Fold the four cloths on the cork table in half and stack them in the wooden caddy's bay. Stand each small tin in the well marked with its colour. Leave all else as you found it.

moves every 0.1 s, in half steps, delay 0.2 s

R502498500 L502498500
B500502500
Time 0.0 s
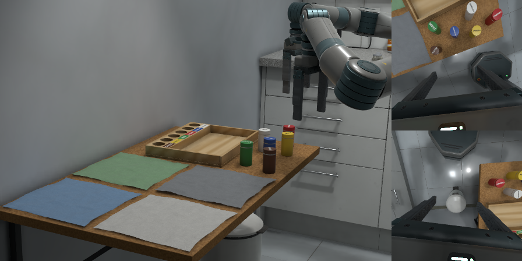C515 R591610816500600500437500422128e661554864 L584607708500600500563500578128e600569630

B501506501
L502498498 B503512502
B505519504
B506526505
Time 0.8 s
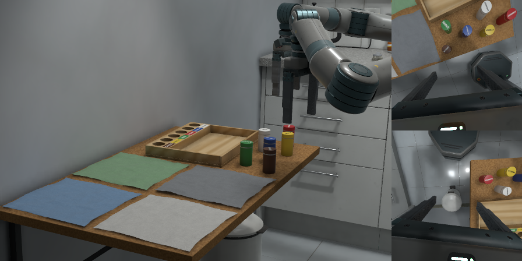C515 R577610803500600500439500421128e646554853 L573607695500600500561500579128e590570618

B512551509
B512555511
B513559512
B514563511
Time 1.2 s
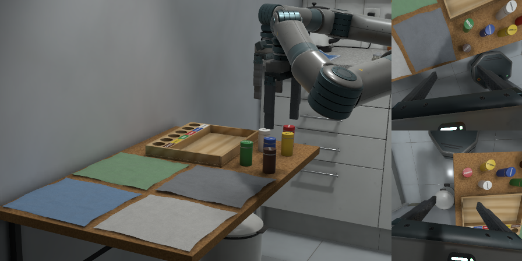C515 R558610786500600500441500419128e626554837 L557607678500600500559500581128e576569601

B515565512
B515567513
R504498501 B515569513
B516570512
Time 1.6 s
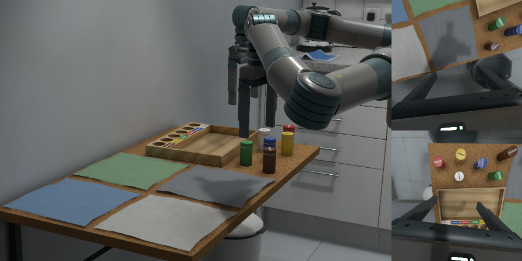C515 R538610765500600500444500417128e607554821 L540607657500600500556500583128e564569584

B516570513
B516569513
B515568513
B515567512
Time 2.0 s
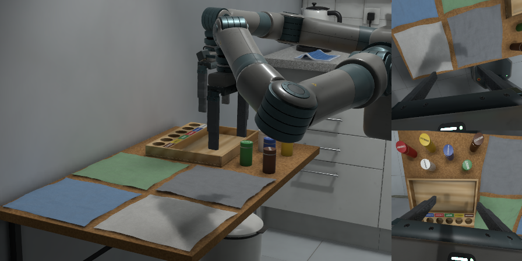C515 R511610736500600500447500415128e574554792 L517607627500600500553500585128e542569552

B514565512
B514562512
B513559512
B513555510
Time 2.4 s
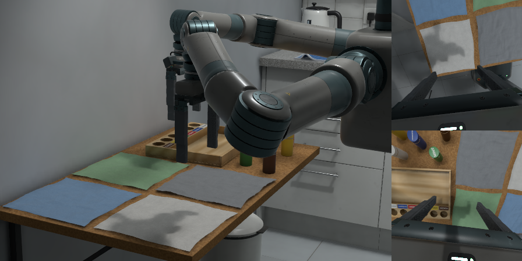C515 R489610710500600500450500413128e550554768 L499607602500600500550500587128e527569528

B512551509
B511547509
B509542508
B508536507
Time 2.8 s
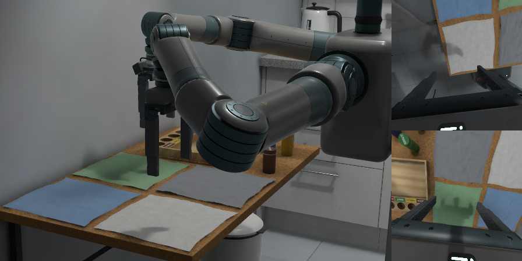C515 R472610689500600500453500412128e531554749 L485607581500600500547500588128e515569508

B507530506
B506525505
B504519503
B503512502
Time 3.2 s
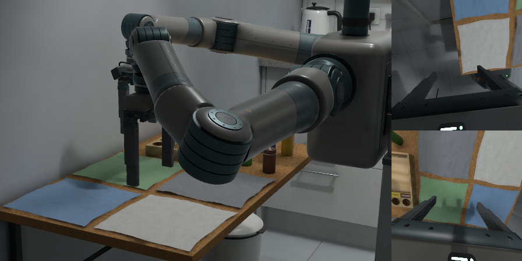C515 R463610677500600500454500411128e522554739 L478607569500600500545500589128e510569498

B502506501
hold
hold
hold
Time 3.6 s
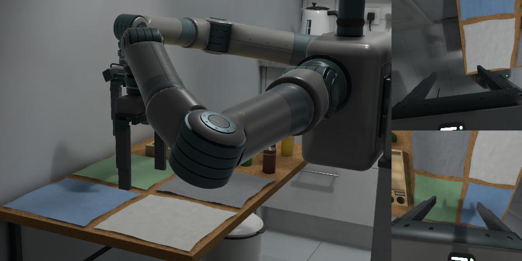C515 R460610673500600500455500411128e518554734 L475607565500600500545500589128e507569493

hold
R503500507500494500460
R504502515500488500460
R506506527500478500460
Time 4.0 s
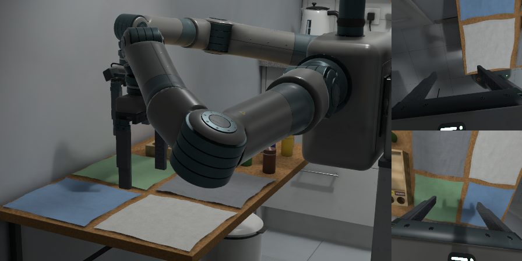C515 R460610673500600500455500411128e518554734 L475607565500600500545500589128e507569493

R509508534500472500460
R510512542500464500500
R512512546500460500500
R511514550500456500500
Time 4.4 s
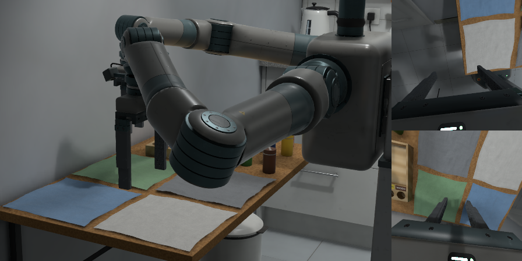C515 R461612677500600500468500405056e519555738 L475607565500600500545500589128e507569493

R511514550500454500500
R511516552500454500500
R511516552500454500500
R511514552500456500500
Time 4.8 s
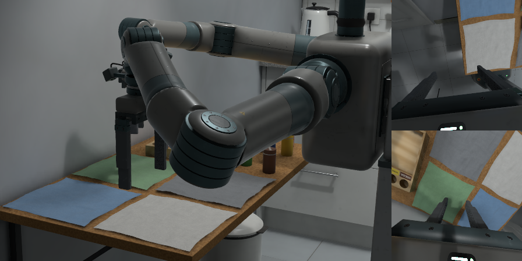C515 R462614685500600500492500400056e522558744 L475607565500600500545500589128e507569493

R511514552500456500500
R511514552500454500500
R511514552500454500500e521506533
R511514552500454500500
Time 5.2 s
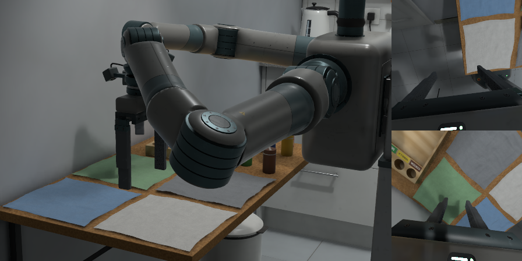C515 R463617693500600500517500401056e526560750 L475607565500600500545500589128e507569493

R511514552500454500500
R513514552500454500500
R513516552500454500500
R511516552500456500500
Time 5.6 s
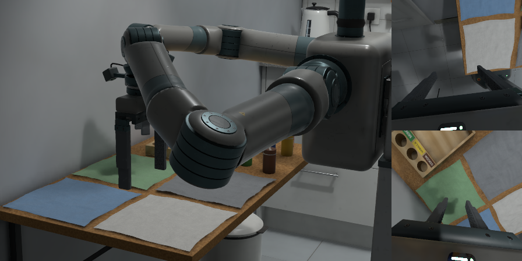C515 R465619701500600500541500409056e530561756 L475607565500600500545500589128e507569493

R511514552500456500500
R511514552500456500500
R511514552500454500500
R511514552500454502500
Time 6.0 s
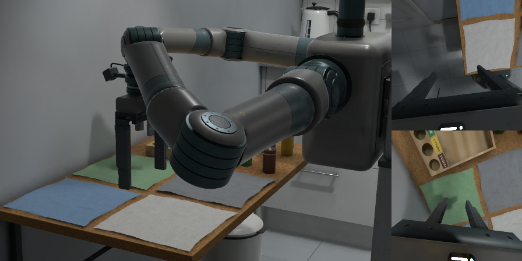C515 R466622709500600500562500421056e533563761 L475607565500600500545500589128e507569493

R511514550500454502500
R511514548500458500500
R510514544500462500500
R509510538500468500500
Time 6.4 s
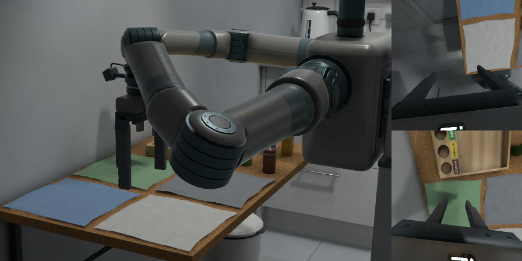C515 R468625717500600500579500439056e538565765 L475607565500600500545500589128e507569493

R506508529500476500500
R505504519500484500500e505494507
Re504494503
hold
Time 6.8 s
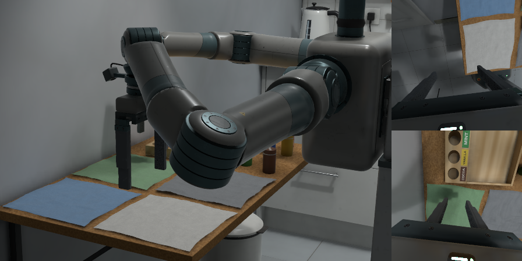C515 R468627722500600500588500452056e540566768 L475607565500600500545500589128e507569493

hold
hold
R502498500
hold
R504496501
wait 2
R504496501
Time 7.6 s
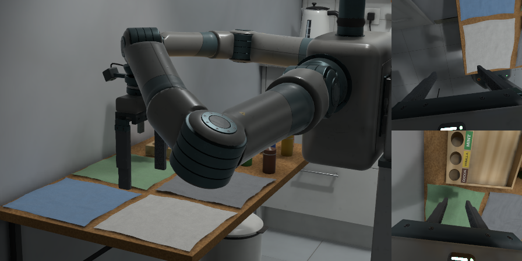C515 R469627723500600500588500453056e540565768 L475607565500600500545500589128e507569493

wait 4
L502502502502500498500
L501504506504502499500
L499510508507502497500
L497512510507504497500e498518502
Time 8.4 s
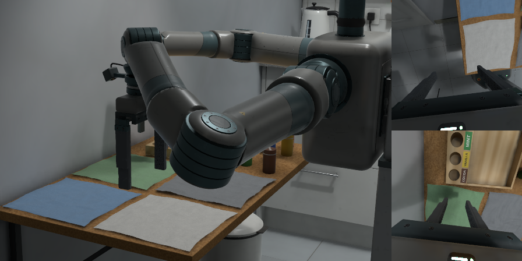C515 R469626723500600500588500453056e540565768 L475607566501600501545499589128e507570493

L496516514509504495500e498524502
L493518517511506495500e495530505
L493522523513508494500e493534507
L490526527515508492500e490540511
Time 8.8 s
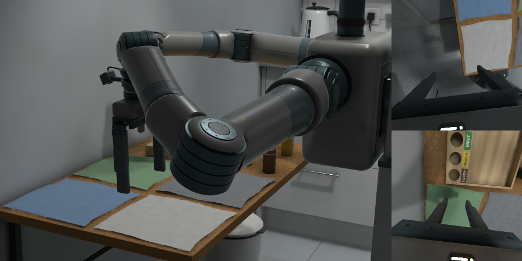C515 R469626723500600500588500453056e540565768 L474610567503600505547495588128e507574493

L489530533517510492500e490546513
L486532538519512493500e488548516
L486534544519514493500e483552520
L484536552521516493500e478556527
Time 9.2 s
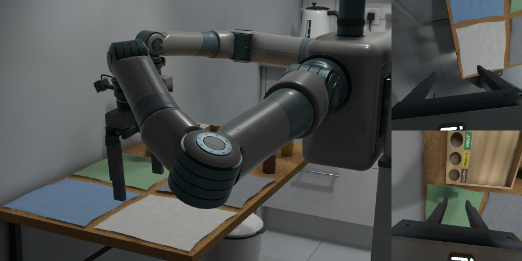C515 R469626723500600500588500453056e540565768 L472614572508599513550485585128e505581495

L483536560521518493500e473560531
L482536570523520493500e468562538
L481536578523522493500e461562547
L480536586523524493500e456562554
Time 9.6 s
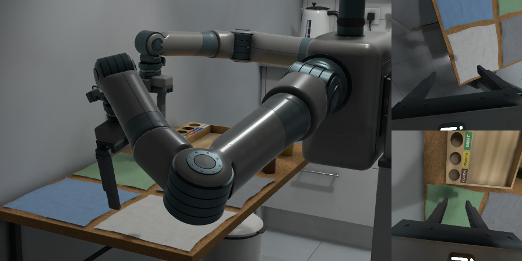C515 R469626723500600500588500453056e540565768 L470620580514596523557474578128e502590499

L480534594523526495500e451558560
L479534602523530497500e446554567
L480530610522532499500e441548574
L483526617522534499500e438540580
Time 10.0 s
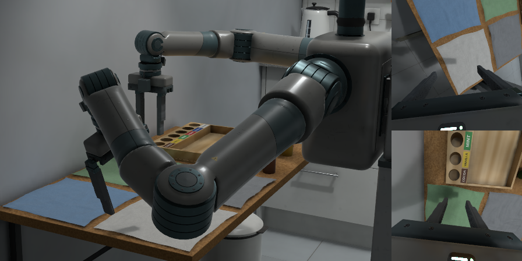C515 R469626723500600500588500453056e540565768 L466626593522592532565462566128e495599508

L484522623520536501500e433532587
L488518628520538503500e432524593
L490516630518538505500e429514599
L494512630515540506500e429504601
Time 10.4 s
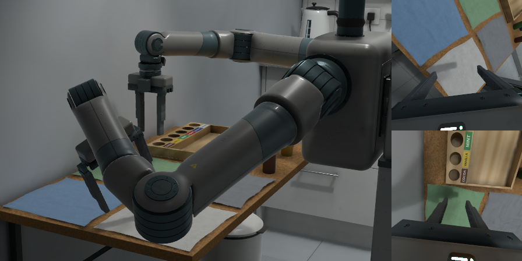C515 R469626723500600500588500453056e540565768 L463631611529588538576455547128e484604522

L494508630513540510500e428492605
L496504629510542512500e430482609
L496502625508542515500e432470609
L499500619504540517500e436462610
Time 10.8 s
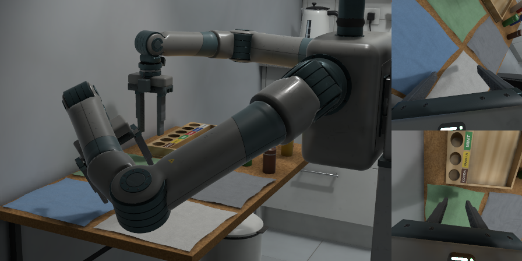C515 R469626723500600500588500453056e540565768 L462633629535586538584454528128e476605534

L498498613501540518500e440454607
L497496607501540518500e444444607
L496496598499538520500e449434606
L493494590497538522500e455430601
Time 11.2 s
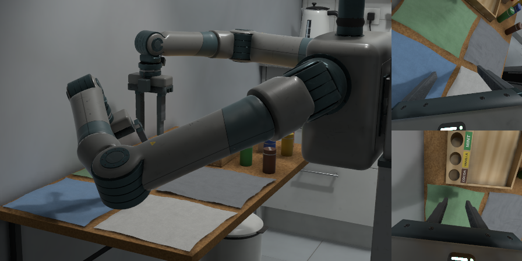C515 R469626723500600500588500453056e540565768 L461634651536588531592461504128e464597555

L490494581495536523500e462426598
L486492573492534525500e469424592
L483492564492532525500e473420587
L480490556490528525500e480424582
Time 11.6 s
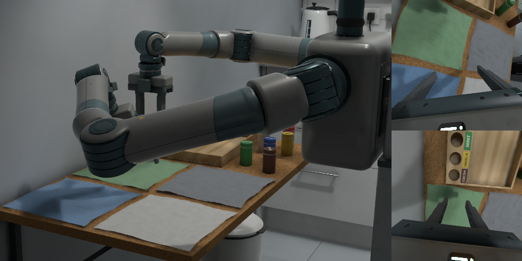C515 R469626723500600500588500453056e540565768 L460633665532592522595471485128e457586570

L477488547490526525500e485422575
L474486541490524525500e490424569
L471484534490524525500e493424564
L470484528491522523500e496434558
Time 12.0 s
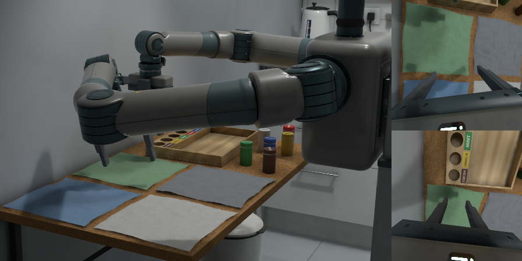C515 R469626723500600500588500453056e540565768 L457632673523596514594481473128e455577580

L468482524491518521500e501436553
L471482518491516519500e503440549
L474484514492514517500e504446543
L476484511492512515500e505456539
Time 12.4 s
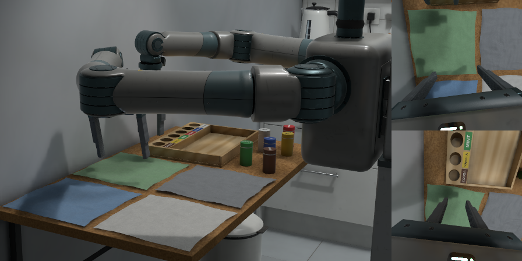C515 R469626723500600500588500453056e540565768 L452630679511599506592492461128e454562591

L479484509494510513500e504466529
L483488506494508511500e504472527
L485490504497506510500
L492492503
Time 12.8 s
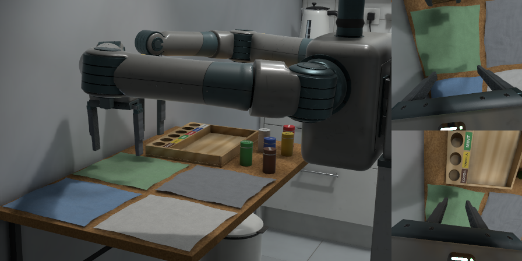C515 R469626723500600500588500453056e540565768 L448628680504600502589497455128e455557594

L496494501
hold
hold
hold
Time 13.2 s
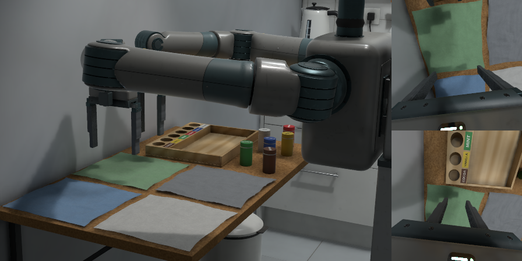C515 R469626723500600500588500453056e540565768 L446627681500600500588500453128e455554596

hold
hold
L504496499
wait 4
R502508500 L502506500500500500460
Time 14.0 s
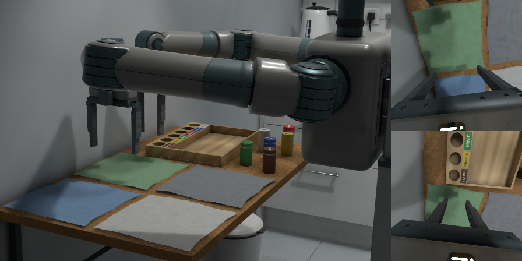C515 R469626723500600500588500453056e540565768 L446627681500600500588500453128e455554596

R502518500 L502518500500500500460
R500534500 L502534500500500500460
R500548500 L500548500500500500463
R498560500 L500560500
R500568500 L500568500e499536510
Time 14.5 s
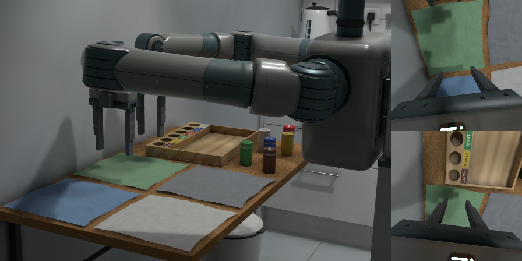C515 R469629723500600500588499453056e540567768 L446629681500600500588500453084e455555596

R500568502 L500568502
R500562502 L500564500
R500552500 L500552500
R500540500 L498540500
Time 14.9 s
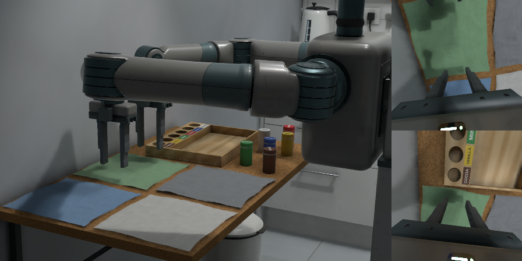C515 R468639723501600500588499453056e541572768 L446639681501600500588499453056e455561597

R500528500 L500528500
R500518500 L500518500
R502514500 L502512500
R502510500 L502510500
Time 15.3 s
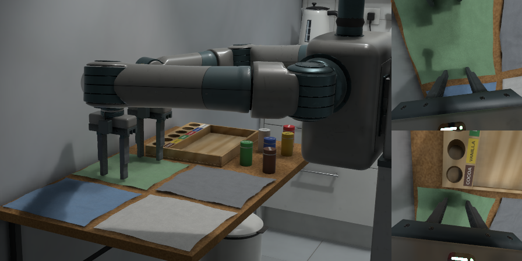C515 R468647723500600500588499453056e541577768 L446647682501600500588499453056e455565598

hold
L502502498
hold
hold
